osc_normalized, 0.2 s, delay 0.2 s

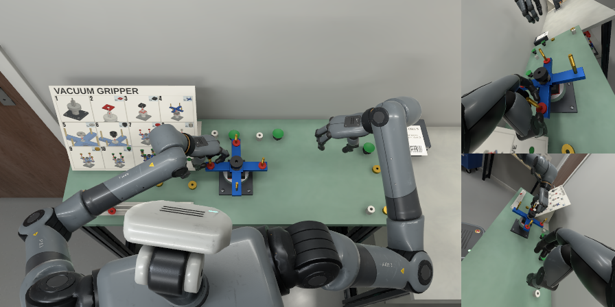R 359 -453 213, 0 0 -100, 50 87 0, 46, tips 17 15 123, 26 78 125, 6 78 125, -13 40 66. L 444 -112 111, -6 -2 -100, -26 96 0, 13, tips 18 -26 108, 26 -66 109, 6 -43 75, -13 -40 66. Camera -39 -46 1141, 43 -12 -89, -25 -97 0

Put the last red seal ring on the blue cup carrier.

[0.000, 0.000, 0.000, 0.000, 0.000, 0.000, 0.04, 0.000, 0.000, 0.000, 0.000, 0.000, 0.000, 0.000, 0.000, 0.000, 0.000, 0.000, 0.000, -0.004, 0.024, 0.198, 0.000, 0.000, 0.000, 0.61, 0.000, 0.013, 0.000, 0.006, -0.006, 0.000, 0.000, 0.000, 0.000, 0.000, 0.000, 0.000]
